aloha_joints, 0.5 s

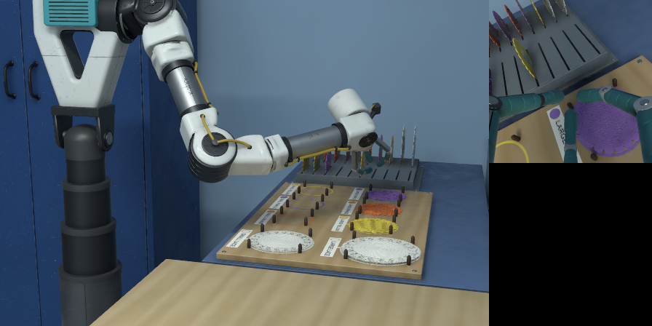R joints -32 24 66 96 -103 63 -89, 313 -691 879, 78 -14 -61, -58 -54 -61, 18, tips 0 -16 199, 13 7 199, -13 8 200. Torso joints 385. Base. Camera -1578 -878 1300, 94 27 -22, 28 -96 0
[-0.551, 0.424, 1.158, 1.674, -1.790, 1.091, -1.546, 0.10, 0.000, -0.016, 0.199, 0.013, 0.007, 0.199, -0.013, 0.008, 0.200, 0.385, 0.000, 0.000, 0.000]

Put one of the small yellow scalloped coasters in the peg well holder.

[-0.517, 0.491, 1.078, 1.662, -1.776, 1.072, -1.902, 0.10, 0.000, -0.016, 0.199, 0.013, 0.008, 0.199, -0.014, 0.007, 0.199, 0.385, 0.000, 0.000, 0.000]
